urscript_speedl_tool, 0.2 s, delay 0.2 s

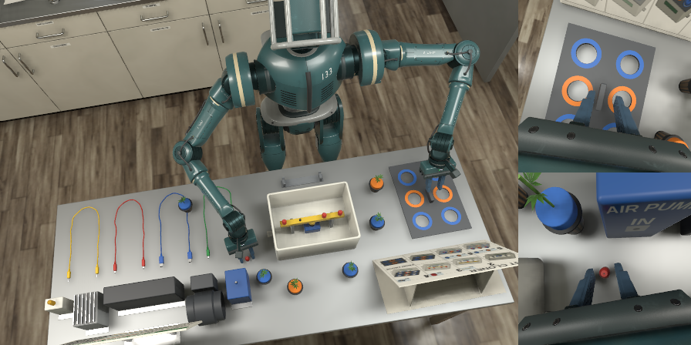R -179 1597 431, 12 93 -35, -95 0 -33, 34. L 519 1520 658, 5 92 -38, -99 -1 -17, 32. Base. Camera 1617, -7 90 44, 100 8 0

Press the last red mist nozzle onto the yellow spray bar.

speedl(in_tool([0.000, 0.000, 0.000, 0.00, 0.00, 0.00]), a=5) # right
rq_move(254) # right
speedl(in_tool([0.000, 0.000, 0.000, 0.00, 0.00, 0.00]), a=5) # left
rq_move(180) # left
set_base([0.000, 0.000, 0.00])
